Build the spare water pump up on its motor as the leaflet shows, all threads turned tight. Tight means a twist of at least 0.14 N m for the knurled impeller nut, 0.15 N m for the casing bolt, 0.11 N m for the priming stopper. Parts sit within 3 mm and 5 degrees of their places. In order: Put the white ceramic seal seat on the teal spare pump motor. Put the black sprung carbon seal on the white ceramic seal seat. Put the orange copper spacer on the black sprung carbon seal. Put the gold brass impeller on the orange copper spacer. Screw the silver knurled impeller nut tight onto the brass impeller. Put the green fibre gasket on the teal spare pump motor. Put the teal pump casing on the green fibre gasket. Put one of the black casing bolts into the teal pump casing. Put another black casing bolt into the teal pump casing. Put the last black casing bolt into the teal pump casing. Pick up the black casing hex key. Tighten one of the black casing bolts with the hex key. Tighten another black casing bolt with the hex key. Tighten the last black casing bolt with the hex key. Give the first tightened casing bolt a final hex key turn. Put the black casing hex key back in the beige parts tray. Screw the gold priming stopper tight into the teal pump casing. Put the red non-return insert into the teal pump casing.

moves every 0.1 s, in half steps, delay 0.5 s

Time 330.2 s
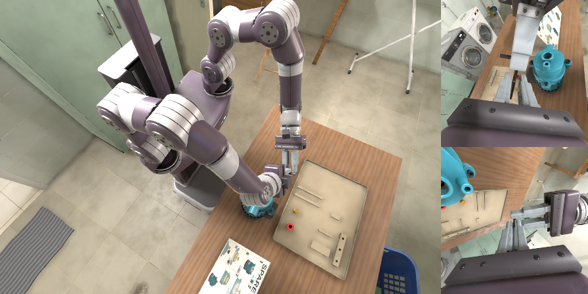C563 R553668309559566546497444583005e476580306 L559673313503556417420551531020e532577377

hold
hold
hold
R497498499500500500525
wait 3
R493494497e501492497
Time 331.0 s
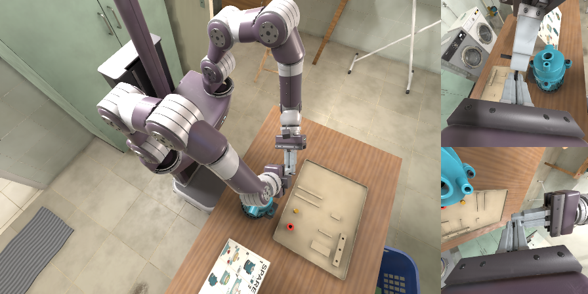C563 R553668309559566546497444583005e476580306 L559673313503556417420551531006e532577377

R484484491
R473474482498500501500
R462468472497500502500
R448470458491498504500 L498502516501496502500
R428478440478498507500 L502510542503490505500
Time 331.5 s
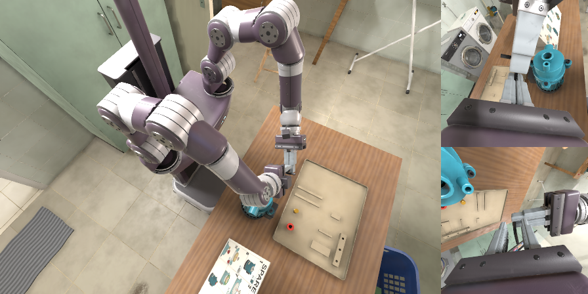C563 R553667309559566546497444583030e475580305 L559673313503556417420551531006e533577377

R416484429470496513500 L506520573506484508500
R410486421464496515500 L510528597511478512500
R408488417461496517500 L514536614512474514500
R404488415460498520500 L515538623514472514500
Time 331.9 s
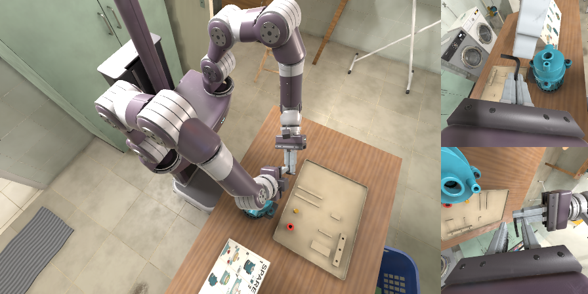C563 R546662303558568544497447585030e469575305 L559673314504556417419551531006e533577377

R403486413461498521500 L514540625516472516500
R405486412461498521500 L513540626516472516500
R404486411460498520500 L513540626516470516500
R402484412460500522500 L514540628516470516500
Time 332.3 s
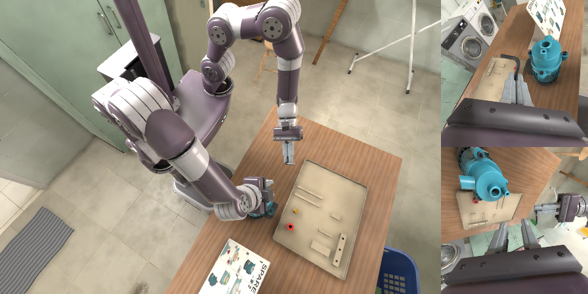C563 R527658286551581528499468595030e459568308 L561678332511561422412543521006e536577385

R402484412458500523500 L514538628516470516500
R402482412461500524500 L513538626516472516500
R401482410461498524500 L512540629516472516500
R401482410462498526500 L512540629516470516500
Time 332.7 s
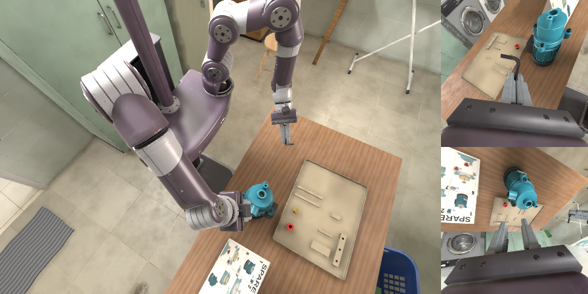C563 R510656271541591509500491600030e452562312 L563685355517568429406532508006e540578399

R409482419463500525500 L511538628516470516500
R419482427467500522500 L511538628516470516500
R441486448478500517500 L511538628516472516500
R468494474488500511500 L511538630517472518500
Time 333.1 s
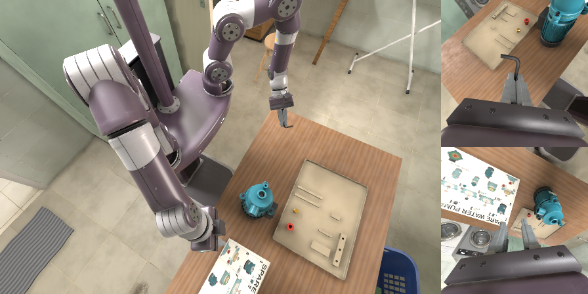C563 R490652253528595483498518598030e448558314 L565693381522577440403521491006e543581415

R490498492 L511538630517470518500
L511536628517470515500
L511536628517472515500
L509536629516472516500
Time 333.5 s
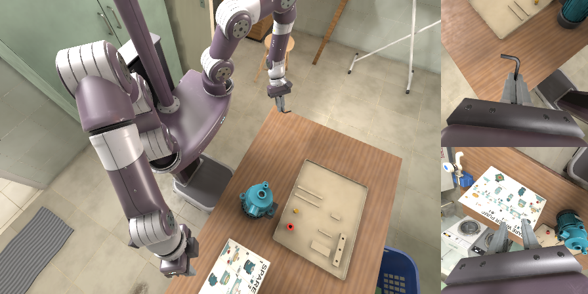C563 R472648236514591461492540591030e447558315 L568702410524585453405511471006e543585431

L508536627516470516500
L509536629516470516500
L511534628517470515500
L510534626516472513500
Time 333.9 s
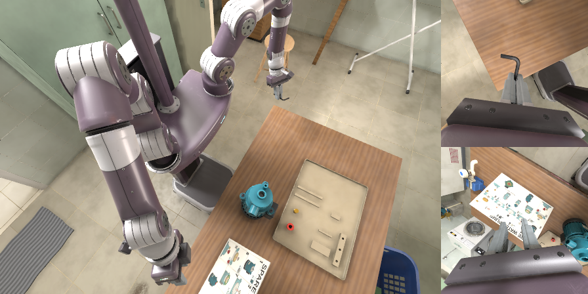C563 R471648235512591459491542590030e447558315 L570709433522591465411504455006e544590443

L508534627516472513500
L508534627516470516500
L507532625516470516500
L507530621517472515500
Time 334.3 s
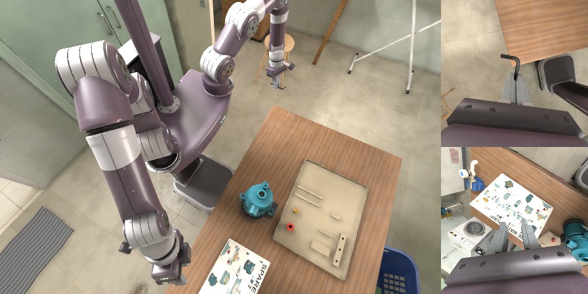C563 R471648236512591459491542590030e447558315 L571717459516596478421499438006e544598454

L505526605515476512500
L505520583512482511500
L502512554509488506500
L500504524507494503500
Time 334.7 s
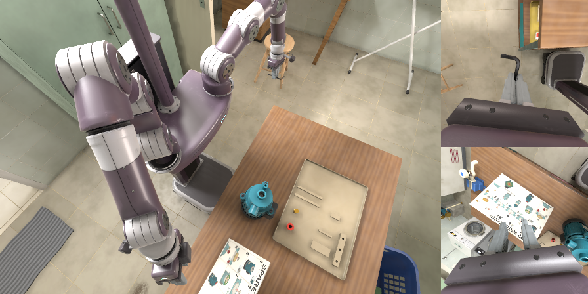C563 R471648236512591459491542590030e447558315 L573725485508599489436497423006e544612462

L500500507
hold
hold
hold
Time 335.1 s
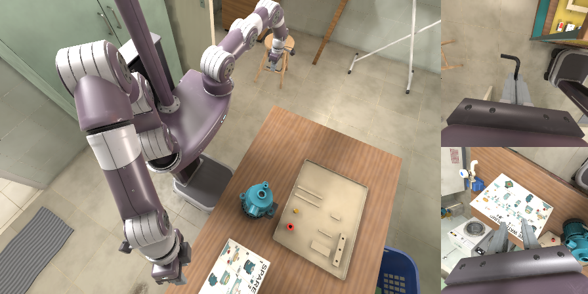C563 R471648236512591459491542590030e447558315 L574730505500600497448498414006e543626466

hold
R499502496
hold
R499500496
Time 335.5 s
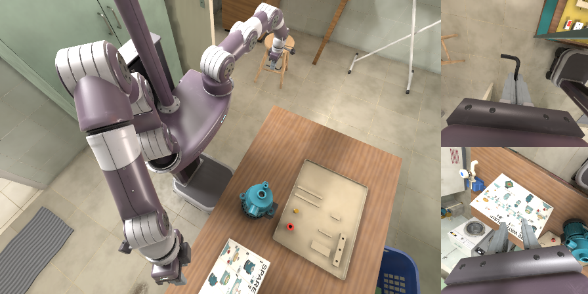C563 R471648236512591459491542590030e447558315 L574731507500600500450499414006e543627466

hold
hold
hold
B498500495
B494499484
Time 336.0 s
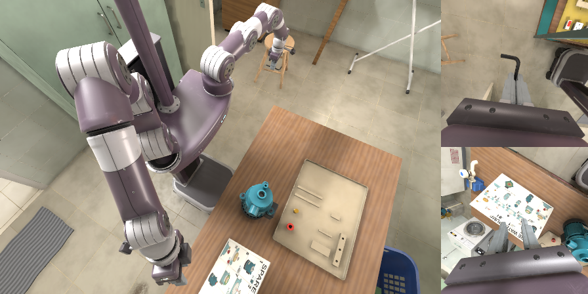C563 R471648235512591459491542590030e447558314 L574731507500600500450500414006e543627466

L498496497 B488497471
L496496498 B483496459
B479496448
B475496439
B472495432
B470495426
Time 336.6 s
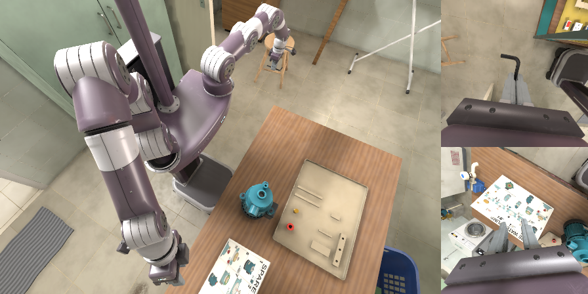C563 R466648235510591459494542591030e443558315 L577731504500600499447499415006e545626463

B468495421
B468495419
B468495420
B469495422
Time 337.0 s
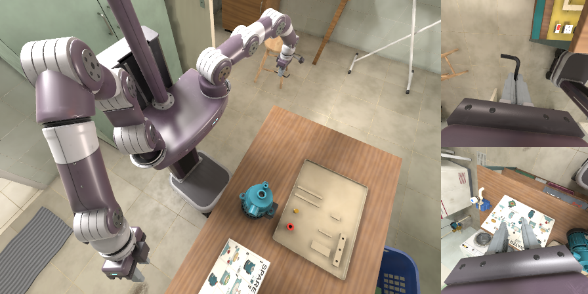C563 R436648239504591458508542591030e424558322 L587731487500600500435499424006e550627450

B470495425
B473496433
B475496440
B479496449
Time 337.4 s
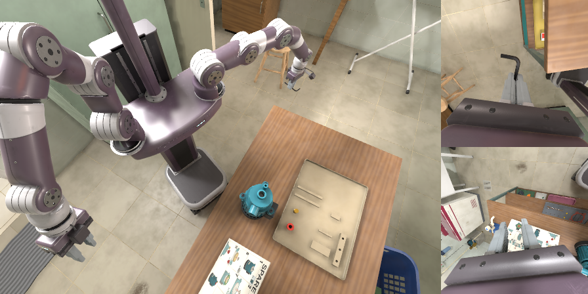C563 R389648255493591458531542586030e402558336 L599731456500600500417500443006e553627432

B484497459
B489498471
B494499484
B498500493
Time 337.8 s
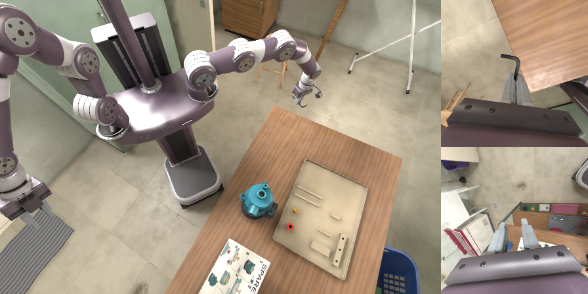C563 R360648273486591460546542579030e385558353 L602731433500600500409500459006e553627416

B501503490
B503508480
B504513469
B505517458
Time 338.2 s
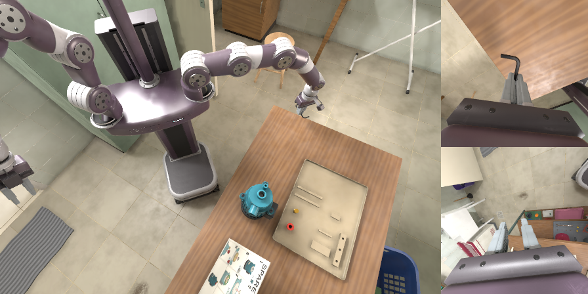C563 R344648286482590462554542573030e379558361 L602731419500600500405500470006e552627409

B507520447
B509524439
B510527431
B510529425
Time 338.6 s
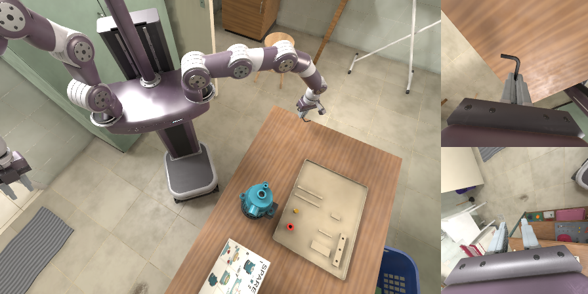C563 R341648290480591463557542571030e380558363 L605731411500600500404500474006e555627402

B511530421
B512531418
B512531418
B511531419
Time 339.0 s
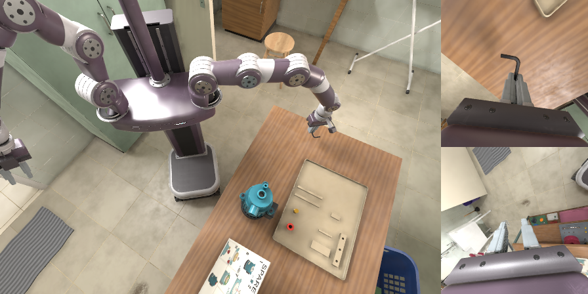C563 R334648304474591466567542561030e385558371 L614731381500600500401500489006e564627378

B511530422
B510528426
B509526433
B508523441
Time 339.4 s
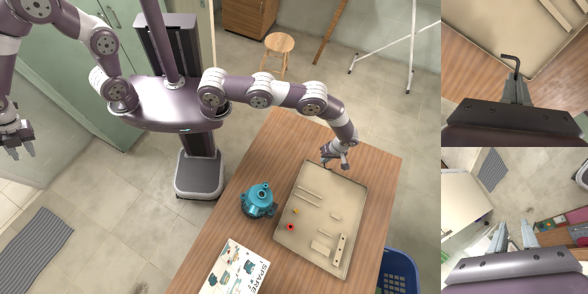C563 R329648328466591474581542541030e394558379 L619731331499600500401499515006e570627345

B507519450
B505515461
B504511472
B502507484
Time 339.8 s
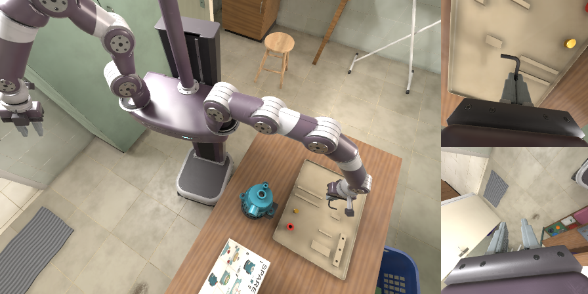C563 R329648346462591481587542525030e403558384 L614731294499600500406499534006e568626313

hold
hold
hold
hold
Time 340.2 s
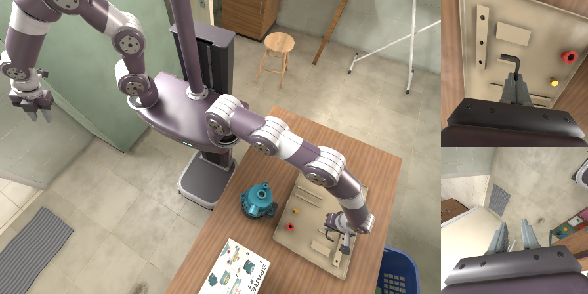C563 R330648359460591487590542513030e408558386 L606731268500600500411499546006e564626296

hold
L498516494
L497534488
L497538485
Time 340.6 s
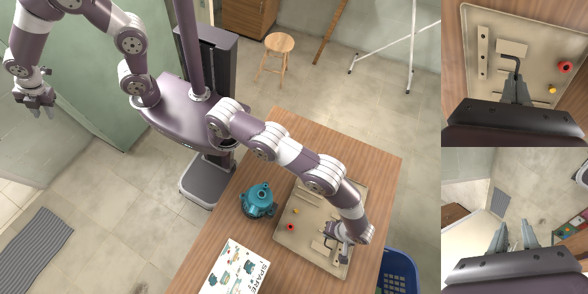C563 R331648361460591487590542511030e409558387 L605731265500600500412500548006e563626295

L497528488499502498500
L498514494
hold
hold
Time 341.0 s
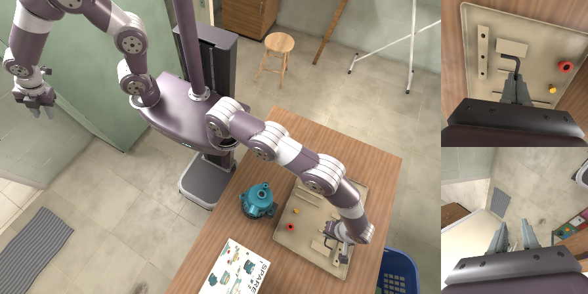C563 R331648361460591487590542512030e409558387 L605735264499600501412499548006e563631294

hold
L498498501
hold
L497498499
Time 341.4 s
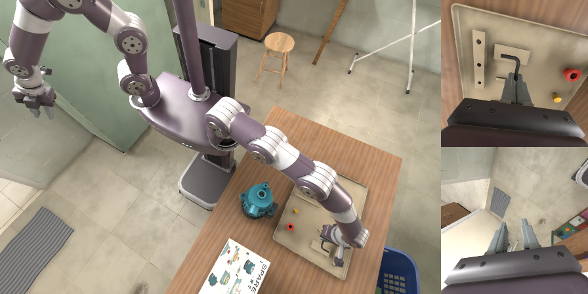C563 R331648361460591487590542512030e409558387 L605739262500600500413500549006e562636293

L496498501
hold
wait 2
L501514502
L502530503
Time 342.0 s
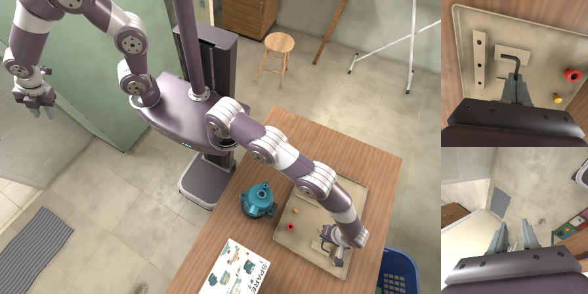C563 R331648361460591487590542512030e409558387 L605739262500600500413500549006e562636293

L501534504
L501528502
L501522502
L498516501
L498512501499500498500
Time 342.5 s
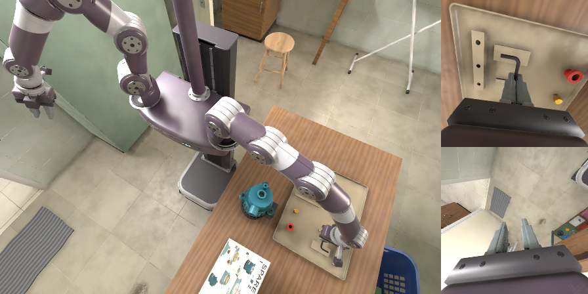C563 R331648361460591487590542512030e409558387 L605742262499600500413499549006e562640294

L500508500
L498504501
hold
hold
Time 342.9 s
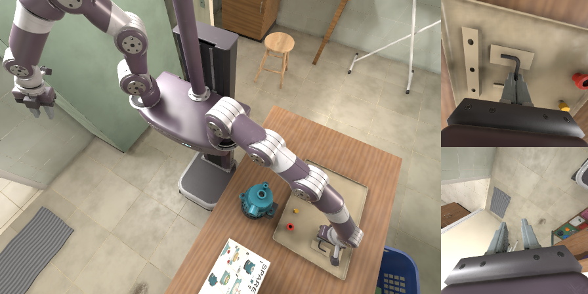C563 R331648361460591487590542512030e409558387 L605748262499600500413499549006e561647295

L498500501500500500518
hold
hold
hold
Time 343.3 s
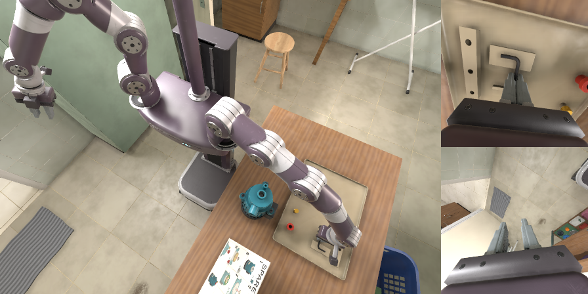C563 R331648361460591487590542512030e409558387 L605749262500600500413500549006e561648295

hold
hold
L498492501
L498480501
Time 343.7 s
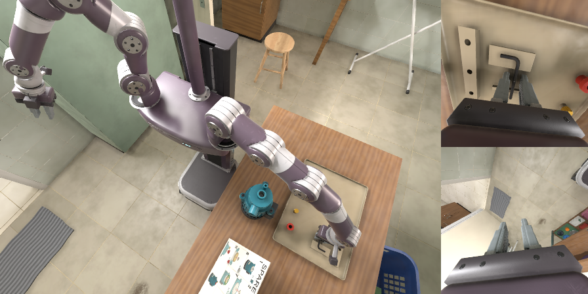C563 R331648361460591487590542512030e409558387 L605749262500600500413500549024e561648295

L498466501
L496454501
L483444492500498500500
L463438481500494500500
L440434465501488502500
